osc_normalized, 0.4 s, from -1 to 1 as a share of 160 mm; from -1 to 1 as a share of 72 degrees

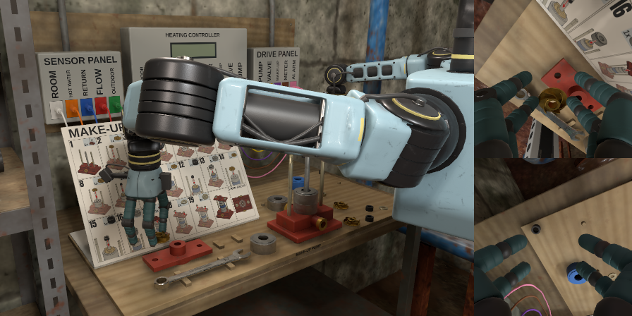R 518 -444 127, 1 0 -100, -81 59 -1, 53, tips 19 -35 117, 19 35 118, -19 35 118, -19 -35 118. L 515 301 94, 1 0 -100, 52 -86 0, 49, tips 19 33 131, 19 -32 131, -19 -26 134, -19 26 134. Base. Camera -110 757 464, 63 -73 -28, -76 -65 0

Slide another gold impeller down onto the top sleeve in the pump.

[0.001, -0.002, -0.002, 0.000, 0.000, 0.000, 0.04, 0.000, 0.000, 0.000, 0.000, 0.000, 0.000, 0.000, 0.000, 0.000, 0.000, 0.000, 0.000, -0.156, -0.522, 0.292, 0.002, 0.004, -0.137, 0.13, 0.000, 0.000, 0.000, 0.000, 0.000, 0.000, 0.000, 0.000, 0.000, 0.000, 0.000, 0.000, 0.000, 0.000, 0.000]
